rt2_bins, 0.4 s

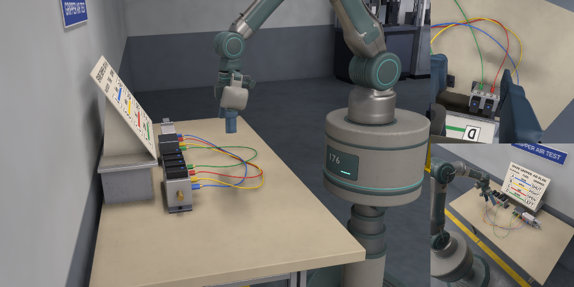R 547 -83 184, 1 -1 -100, 31 95 0, 90. Base. Camera 1142 928 554, -44 -83 -33, -87 48 -4

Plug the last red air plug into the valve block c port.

1 128 128 128 128 128 128 0 128 128 128
